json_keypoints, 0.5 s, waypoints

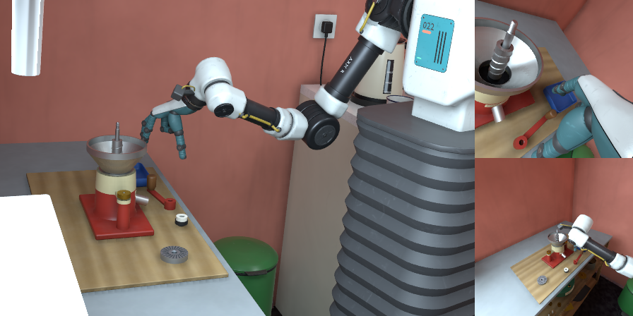R 458 -426 162, 4 -4 -100, 38 -92 6, 96, tips 15 -12 123, 24 101 126, 6 107 125, -10 40 66, -22 39 59. Base. Camera 1273 969 714, -56 -76 -33, -82 57 8
{"arm": {"points": [452.4, -420.4, 281.8, 435.8, -372.0, 158.7, 479.5, -479.2, 165.3], "thumb": [15.1, -12.0, 123.0], "index": [23.7, 101.4, 125.7], "middle": [6.3, 106.7, 124.7], "ring": [-9.6, 40.0, 65.6], "little": [-21.7, 39.2, 59.0]}, "base": [0.0, 0.0, 0.000]}

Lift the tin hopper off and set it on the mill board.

{"arm": {"points": [551.9, -417.4, 370.2, 504.6, -385.9, 249.6, 601.5, -449.6, 250.8], "thumb": [15.1, -12.2, 123.3], "index": [24.0, 105.5, 123.8], "middle": [6.3, 107.3, 125.1], "ring": [-9.7, 40.6, 65.0], "little": [-21.6, 39.2, 59.1]}, "base": [-0.1, -0.2, 0.000]}
